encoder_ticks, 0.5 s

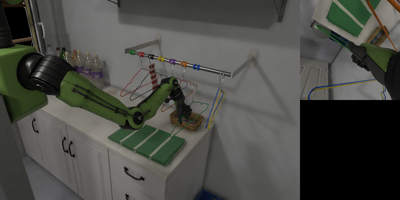R joints 35 31 69 -85 -83, 564 -544 1133, -3 -90 -44, 48 37 -80, 0, tips 54 100 78, 23 46 56, 5 45 54, -12 42 47. Torso joints 928. Base. Camera -416 -718 1733, 82 35 -46, 40 -92 2
2447,2401,2839,1086,1102,0,54,100,78,23,46,56,5,45,54,-12,42,47,928,0,0,2048

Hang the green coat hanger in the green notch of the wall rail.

2158,2420,3175,1023,1256,0,54,100,78,23,49,56,5,47,53,-12,44,46,929,0,0,2048
